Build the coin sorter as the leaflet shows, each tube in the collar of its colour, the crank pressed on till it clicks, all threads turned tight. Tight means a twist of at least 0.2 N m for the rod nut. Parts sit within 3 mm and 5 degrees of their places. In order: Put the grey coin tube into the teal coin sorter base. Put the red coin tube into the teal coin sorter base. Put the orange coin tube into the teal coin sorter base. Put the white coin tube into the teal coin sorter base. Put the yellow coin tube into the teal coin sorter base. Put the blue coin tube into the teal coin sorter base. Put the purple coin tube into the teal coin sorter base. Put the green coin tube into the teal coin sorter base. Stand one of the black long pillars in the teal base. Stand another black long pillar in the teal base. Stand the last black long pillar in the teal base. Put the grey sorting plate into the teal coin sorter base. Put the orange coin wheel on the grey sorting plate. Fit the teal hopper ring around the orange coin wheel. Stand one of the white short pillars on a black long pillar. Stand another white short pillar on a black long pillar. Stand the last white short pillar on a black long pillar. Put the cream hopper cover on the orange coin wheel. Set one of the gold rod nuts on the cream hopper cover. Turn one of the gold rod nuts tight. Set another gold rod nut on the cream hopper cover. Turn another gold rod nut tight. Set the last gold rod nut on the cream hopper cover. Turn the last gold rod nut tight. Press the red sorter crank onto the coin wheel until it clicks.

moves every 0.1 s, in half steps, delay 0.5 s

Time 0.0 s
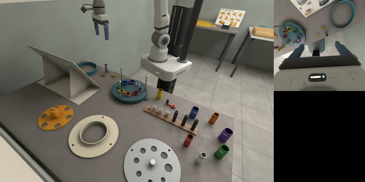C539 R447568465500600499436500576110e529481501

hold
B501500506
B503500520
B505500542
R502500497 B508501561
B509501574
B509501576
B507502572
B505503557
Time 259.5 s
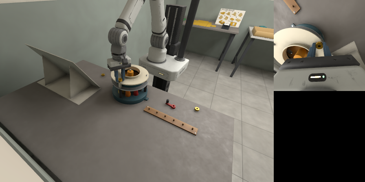C539 R482605400500600499408500461024e521491465

R498498499500616500500
R498498499500614500500
R498498499500614500500
R498498499500616500500
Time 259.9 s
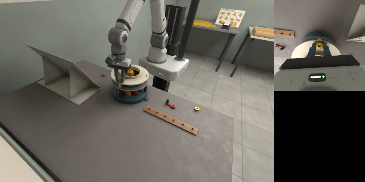C539 R482605400500600499409500542024e521491465

R498498499500616500500
R500498500500614500500
R500498500500614500500
R500498500500616500500
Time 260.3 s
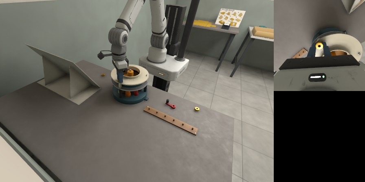C539 R482605400500600499470501595024e521491465

R500498500500616500500
R500498500500612500500
R500500500500472500500
hold
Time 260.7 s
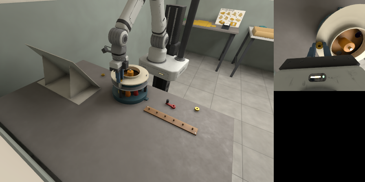C539 R482605400500600499550501587024e521491465

hold
hold
hold
R500500500500528500500
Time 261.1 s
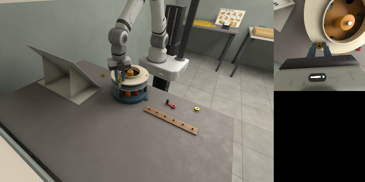C539 R482605399500600499594500533025e521491465

R500500500500554500500
R500500500500564500500
R500500500500558500500
R499500502500538500500
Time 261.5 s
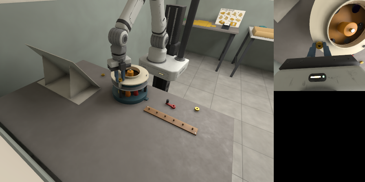C539 R482605399500600499585500553024e521491465

hold
hold
hold
R500500500500502500510
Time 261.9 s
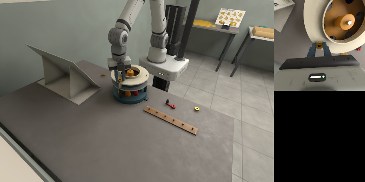C539 R482605399500600499596500527025e521491465

R500500500500502500506
hold
hold
R500492500
R501476503
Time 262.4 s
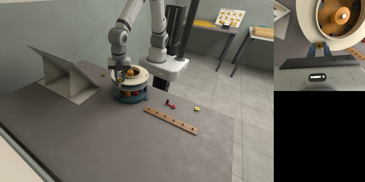C539 R482605399500600499599500512026e521491465

R495458511500492500500
R485444524500480500500
R473444544500462500512
R462458566500442500500
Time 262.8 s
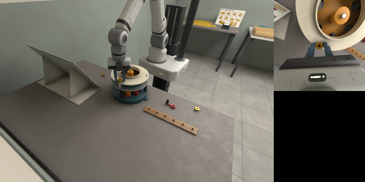C539 R482605399500600499599500511032e521491465

R453480581500428500500
R450500586501424498500
R450520586503424499500
R451534585502424501500
